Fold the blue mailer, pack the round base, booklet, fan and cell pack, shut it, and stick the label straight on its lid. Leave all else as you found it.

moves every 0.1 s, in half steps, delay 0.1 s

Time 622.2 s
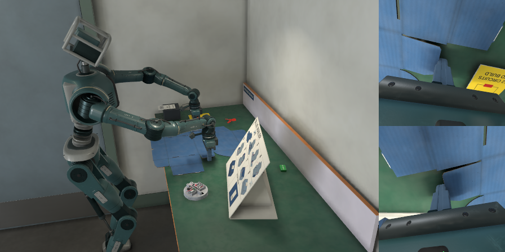C524 R510723651500600499486501599000e448657611 L494724754500600501485499599000e427641771

R493452548 L508452454
R491454563 L509456439
R489470582503500497500 L510470421497502497500
R488492592 L514492410499502496500
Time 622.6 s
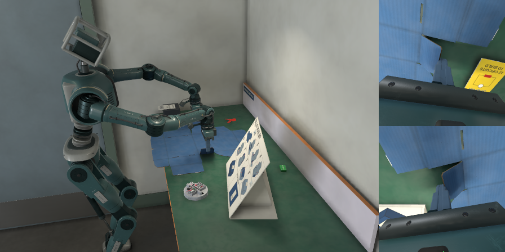C524 R509712660500600500486500599000e449654613 L495713745500600501485499599000e428635770

R490504579502500496500 L513506421500500494500e517496457
R490508570503500494500 L510510430
R490524559502500493500 L509524439499500496500
R493538551 L507538449500500494500
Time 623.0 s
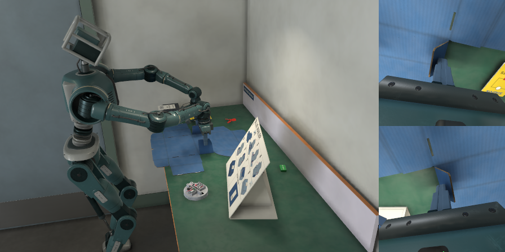C524 R507714676503600501486500599000e450654624 L498715729503600501486500599000e432635761

R495542535 L505540465
R497540523501500499500 L503540477
R498532510 L503532489
R500520503 L502518496
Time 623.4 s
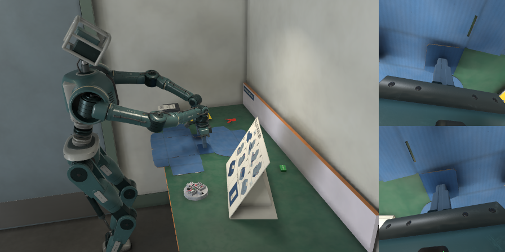C524 R506722683505600501486500599000e448657631 L499724722505600501485500599000e433641754

R500484492500500497500 L500482508500500497500
R503450480 L497450520
R507422463502500496500e518470441 L495422538502500496500e493440556
R503412456502500496500e514464431 L489412546500500494500e483432566
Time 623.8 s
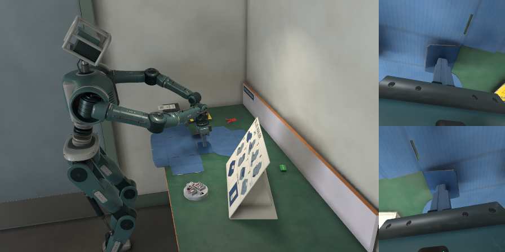C524 R506716681506600501486500599000e449657628 L498718724507600501486500599000e433639756

R477422470500500497500 L466418540497498489500e465428585
R451442497 L439432522493498484500
R433478525500500500500 L414466502492498483500
R430510542 L401494486492496483500
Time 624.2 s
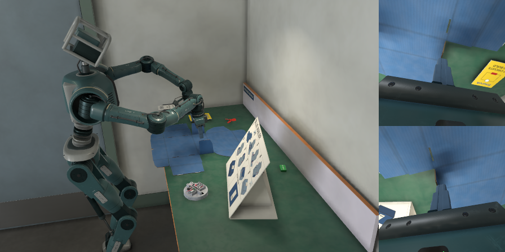C524 R500702676509600501486500599000e450651615 L489701731517599499485504599000e426624774

R438546539500500500500 L397510476492496483500
R451570527 L396510475492498483500e459488547
R464584515501500499500 L396512475492498483500e462492541
R473582509 L397514473492498483500
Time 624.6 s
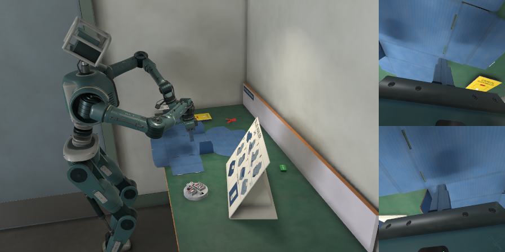C524 R488713684509600501486500599000e449657615 L467703727530595494484512598000e416619787

R483552505 L399522466492498483500
R494518503 L405528461493498481500
L413538453493498481500
R501500499e500500500 L422548444492498483500e526578475
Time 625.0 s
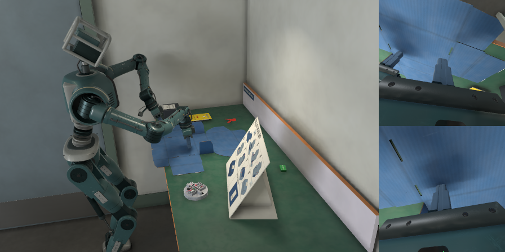C524 R485722685510599502486500599000e446663616 L446707719543590489484519597000e412625793

Re503494500 L429554440491498481500e535592458
L431556439492498480500e532604447
L434556439492498480500e520618440
L438554440492498483500e497628445
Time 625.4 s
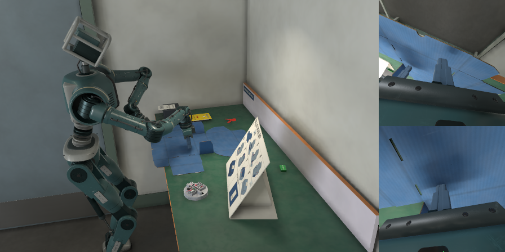C524 R485722684510599502486500599000e447662615 L431719707555582485486527595000e418644785

L460534464495498489500e487588469
Le490534490
L500500500
hold
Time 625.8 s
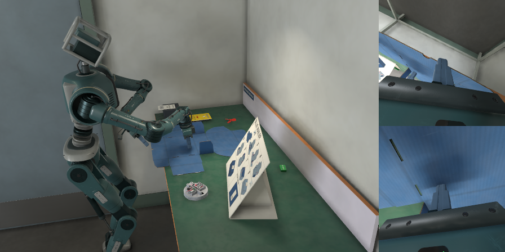C524 R485722684510599502486499599000e447662615 L424724701561578483486531594000e417662777

R500502500 L500504500
R499514501 L504528502
R499526501 L510550502e480528505
R499528501 L527548505e474524513
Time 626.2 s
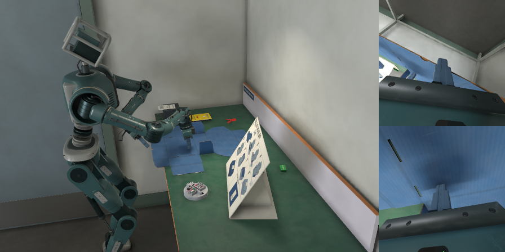C524 R485724685510600502486499599000e446663616 L424728701561578483486531594000e416663777

R499522501 L541526508
R499522501 L537480507
L527438505e514458514
L531422504e517448515
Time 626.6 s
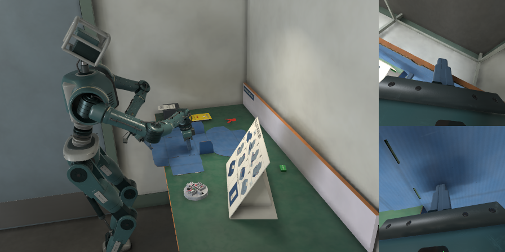C524 R485725685510599502486500599000e446664616 L430730702560578483486531594000e413664780

L544428505500498500500e515446516
R497522500 L549440506500500503500e511446517
L551452507498502507500e507444519
L555464508497504514500e502440520
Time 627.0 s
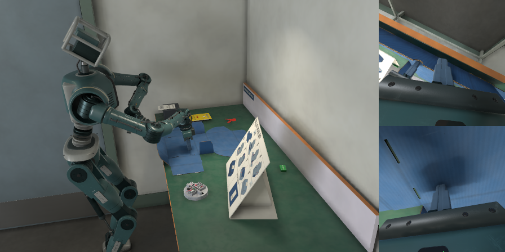C524 R485725685510599502486500599000e446664616 L438716703559579483486531594000e416653783

L558474509497506520500e501438518
L561486509497508523500
R496522498499498501500 L562500510497508525500
L561514511497508525500
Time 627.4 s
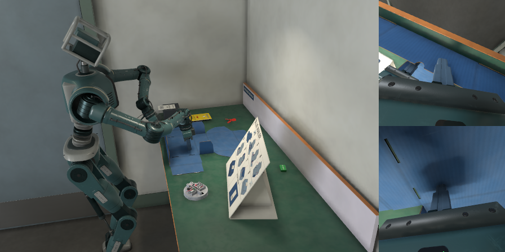C524 R485725685511599502486500599000e446664616 L449712704545587478486531594000e417642787

L556522510495506524500
L545528507495506518500
L532526505497504511500
L523518503500502506500
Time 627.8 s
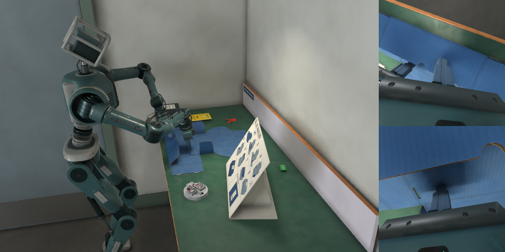C524 R485725685511599502485500599000e446664616 L458716706529592474486531594000e418638786

L516512502501500499500
L500496500503496492500
L482480498503494483500e493496510
L465474495503494477500e491498511
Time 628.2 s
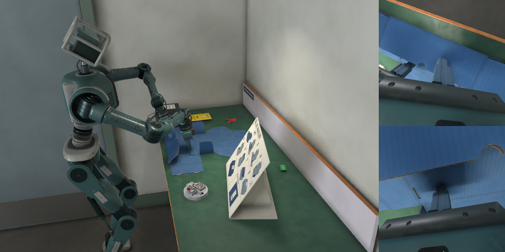C524 R485725685511599502485500599000e446664616 L457716706531592475485531594000e418638785

L452478496505494479500
L442486511506496492500
L436492531508500506500
L432498545511502514500
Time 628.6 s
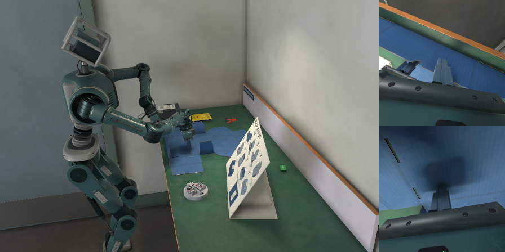C524 R485725685511599502485500599000e446664616 L446711707541589479486529595000e416638788

L438504551514502517500e475480526
L455516560514502517500e472480526
L471530569514502517500e467486532
L484538573511502517500e464492529
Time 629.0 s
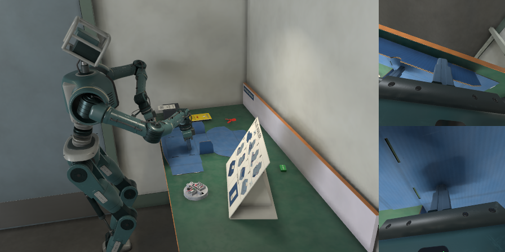C524 R485725685511599502485500599000e446664616 L435713719531594487485518597000e410635795

L497538572511502517500
L515534571512502516500
L532530566511502514500
L555516547500502511500
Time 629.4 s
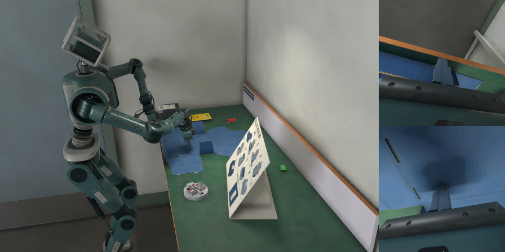C524 R485725685511599502485500599000e446664616 L435721734520598495485508598000e403633800

L573500524489502505500
L575490503483502505500
L570490486483502511500
L562490466484502515500e543498467
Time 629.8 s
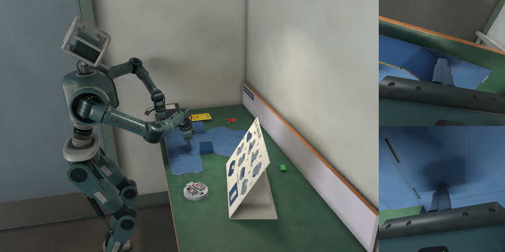C524 R485725685511599502485500599000e446664616 L449721738513598487486515598000e403632800

L551490449488504517500e555502453
L534498440494504520500e558504448
L517508437499504523500
L499514438507504521500
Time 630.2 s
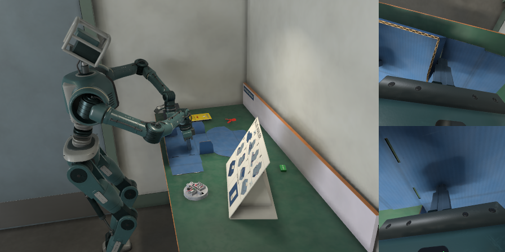C524 R485725685511599502485500599000e446664616 L458720727499598480486520597000e414632791

L486516439511502517500
L477516453511500512500
L477514470510500507500
L476512481510500504500
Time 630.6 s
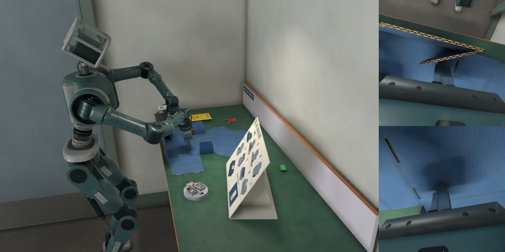C524 R485725685511599502485500599000e446664616 L455722716488598487485511598000e423635779

L480510488
L511498514494500497500
L540486545485500490500
L541480566483498483500e456492561
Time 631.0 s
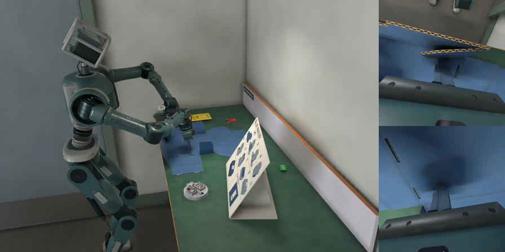C524 R485725685511599502485500599000e446664616 L455723716488599487485511598000e424635778

L528482573488496481500e447482567
L531484573500498483500
L548486565513498488500
L571484532520498489500
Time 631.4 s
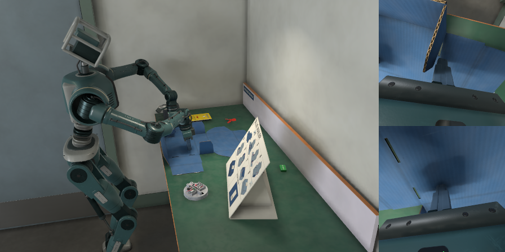C524 R485725685511599502485500599000e446664616 L462719732501599483486517597000e415632790

L578490495521498491500
L566498456521500491500
L546504435519500491500e554496421
L524506450513500493500e535496441
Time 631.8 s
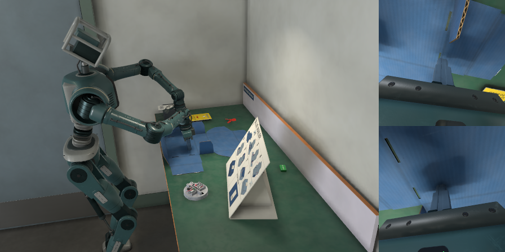C524 R485725685511599502485500599000e446664616 L476717728508600498486503599000e422631780

Le513494476
hold
hold
R490480487501502501500
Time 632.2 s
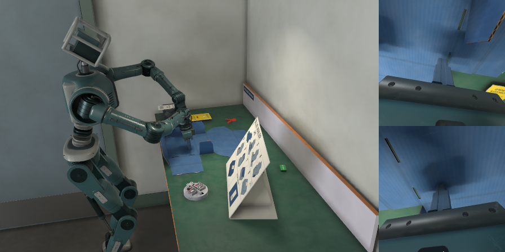C524 R485725685511599502485500599000e446664616 L478717724510599502485500599000e427630773

R481438471
R474410455503502497500
R463416444 L500500494
R455428432501500499500e488468418 L505514473
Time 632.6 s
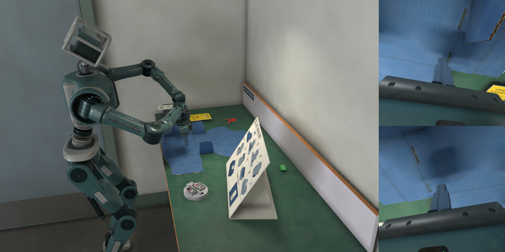C524 R480712678511599503486499599000e446661608 L478717724510599502486500599000e427630773

R449438429 L510530449500502500500
R432452429503500500500 L508540451
R421468437 L505538468
R408486447501502499500 L503534486
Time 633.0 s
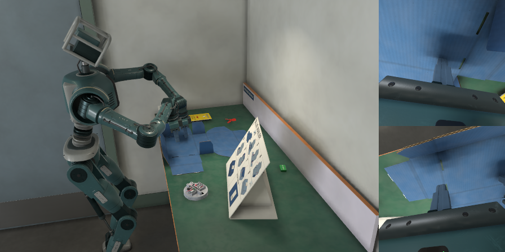C524 R468700663513599505486497599000e442655591 L479724715510599502486500599000e430634766

R402502455 L502526496
R399516458 L501518501
R410532461501500501500
R444562473503500500500e460516461
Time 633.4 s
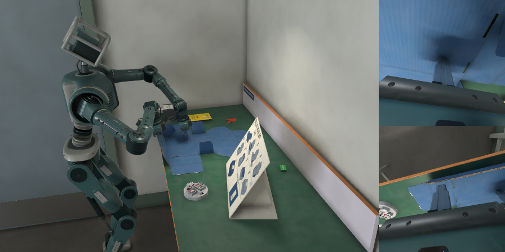C524 R447701654514599505486497599000e434656578 L479726714510599501486500599000e431636764

R482588487e469524479
R528588495503500500500e483522497
R562574499
R582538502507500502500
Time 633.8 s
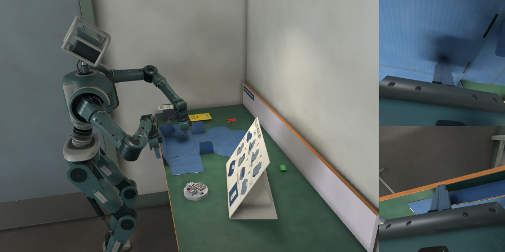C524 R446718651514599507487495599000e427660573 L479726714510599501486500599000e431636764

R583508509514500506500
R576492519517500512500
R564490533517498515500
R550490549511498517500
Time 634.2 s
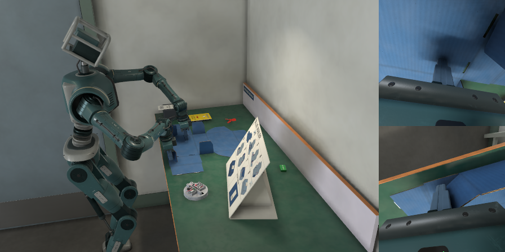C524 R462720654508598517487485598000e429661575 L480726714510599501486500599000e431637764

R535492560505496520500
R517498567499496520500
R500508564494496520500
R482516559487498518500
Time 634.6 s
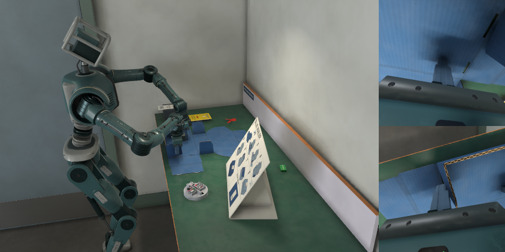C524 R468719667493598519487480597000e437662587 L480726714510599501486500599000e431637764

R468518553486498514500
R465516539486498508500e517504550
R470512523487500504500
R473510512490500501500
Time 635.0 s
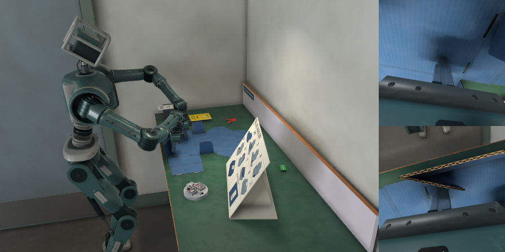C524 R462722676484598509487489599000e442665601 L480726714510599501486500599000e431637764

R477508505493500501500
R513498490504500499500
R553486472518500496500
R559482449521502491500
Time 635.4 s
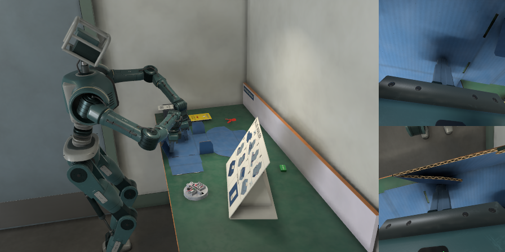C524 R461722676485599508487490599000e443665602 L480726714510599501486500599000e431637764

R548484435517504483500
R556482431508502482500
R572480437498502483500
R590488461492502483500
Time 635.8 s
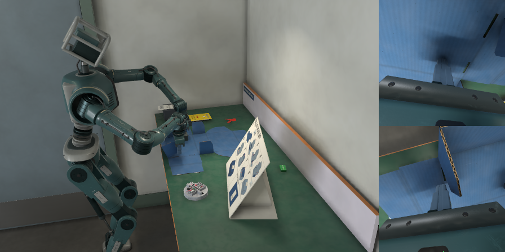C524 R473717662497598518487482597000e438662588 L480726714510599502486500599000e431637764

R602500486489502483500e525482532 L500516500497500500500
R606506504489502483500 L496500490487500498500
R606508510489502483500 L492484477476500495500
R606508513491500481500 L486480456469500494500
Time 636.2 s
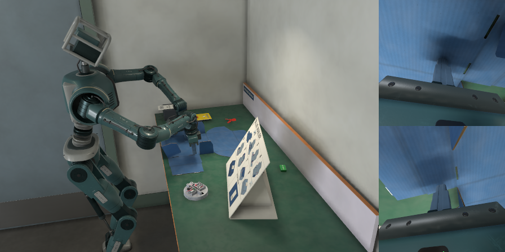C524 R495717659509599511487490599000e442658593 L479725713511599495486506599000e430637765

R604508514491500481500 L480486441468500495500
R606510518492502483500 L475496433469502496500e493514513
R598512528492502486500 L476502431470502495500e494514508
R569508550 L479506437472500496500
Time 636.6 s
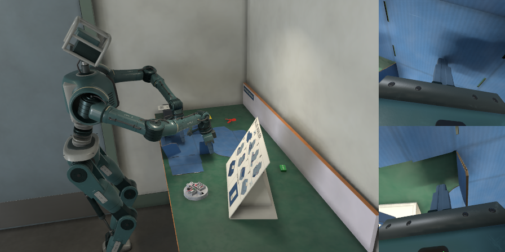C524 R517719662521598505487498599000e448657609 L475723700514595473488529595000e428639771

R535508569 L482514449476500498500
R514504553500500497500 L488520470484500498500
R504502521 L495524489
L499518496
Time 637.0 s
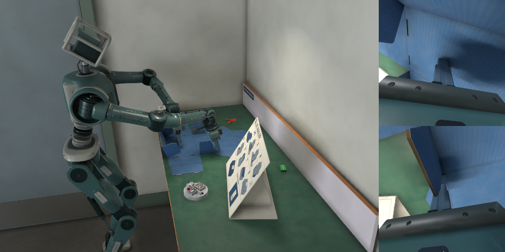C524 R524720673523597503487500599000e450655629 L472725692516590460488543590000e427644771

hold
hold
hold
L499516496
R503504500
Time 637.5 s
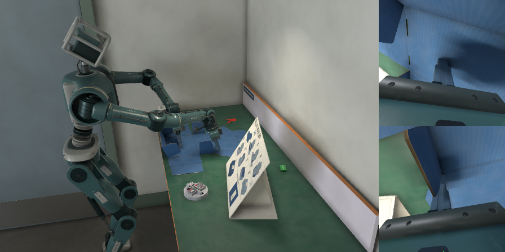C524 R524720673524597503487500599000e450655629 L472725692516590460488543590000e426644771

hold
hold
hold
R493502498
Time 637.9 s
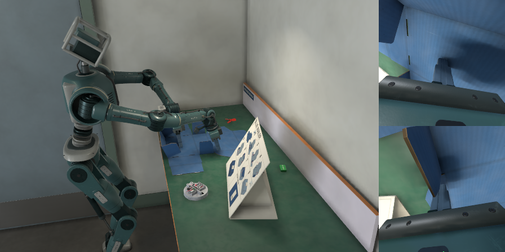C524 R524720673524597503487500599000e450655630 L472725692516590460488543590000e426644771

R483498500
R473484498
R466466496500500500500e504488446
R462454495
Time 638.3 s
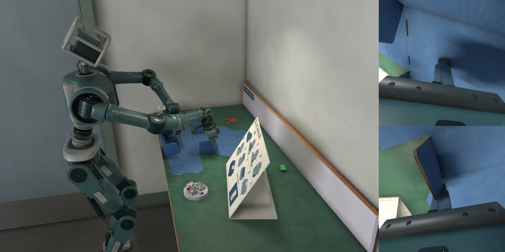C524 R520718673524597503487500599000e450656624 L472725692516590459488543590000e426644771

R459450495
R452454496
R448460494
R441476496
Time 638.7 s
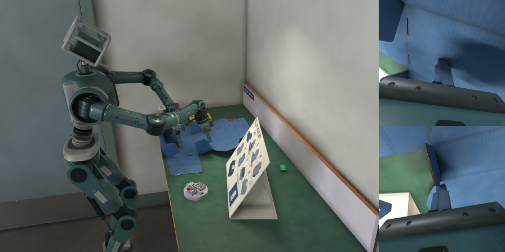C524 R511706672525597503487500599000e450652613 L471725691516590459488543590000e427644771

R442486494 L501516501
R441496496
R442504494e491502467
R442514494
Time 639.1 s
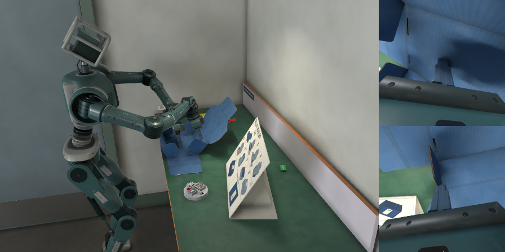C524 R500702671525597503487500599000e448652605 L471725691516590459488543589000e426644771

R445522494
R455526496
R470524498 L501510504503500500500
R486520500 L500478517511498497500
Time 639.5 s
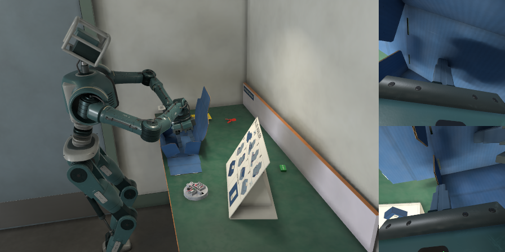C524 R489704669525597503487500599000e446653599 L471725691516590459488543589000e426644771

L496442534521498493540
R500514500501500501500 L495418547526498492540e498418518
L489420552527498494540
L484426562526496495540
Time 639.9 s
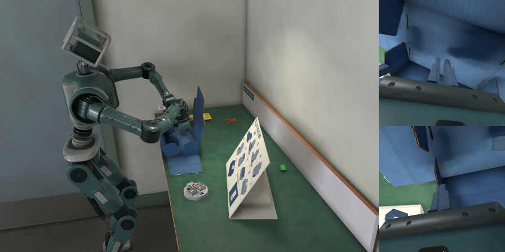C524 R488704669524597503487500599000e446654598 L470713698521594472489530595014e426634774

L480434572524496494540
L474452580526498492537
L467470584527498494500e467454537
L462486588527498494500e467466535
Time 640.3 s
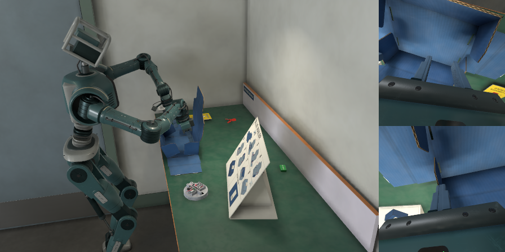C524 R488704669524597503487500599000e446654598 L465700714527596490488513598050e421621781

L463498583524498494500e467478535
L476504553514498498500
L492504521506498500500
hold
